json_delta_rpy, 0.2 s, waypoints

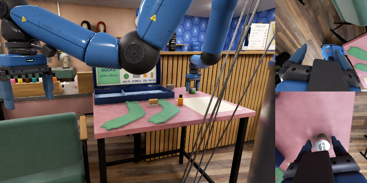R 250 -623 31, 0 0 -100, -71 -70 -1, 70. L 528 365 181, 0 0 -100, 0 -100 0, 94. Base. Camera 67 591 309, 46 -85 -25, -88 -47 0

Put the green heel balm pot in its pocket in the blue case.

{"right": {"position": {"x": 0.0, "y": 0.0, "z": 0.3}, "grip": 0.44}, "left": {"position": {"x": 0.3, "y": 0.2, "z": -0.2}}, "base": {"forward": 0.0, "left": 0.1, "turn_left": 0.0}}
